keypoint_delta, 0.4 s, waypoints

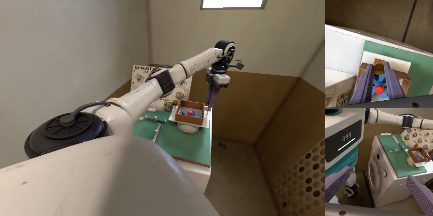R 289 95 -72, -58 58 56, 65 -8 76, 128. L 246 360 541, 0 100 0, 10 0 -99, 23. Base. Head 63 36. Camera 537, 0 58 81, 100 0 0

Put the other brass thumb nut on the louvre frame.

R500500500 L499501500498500520503500475 B500500500
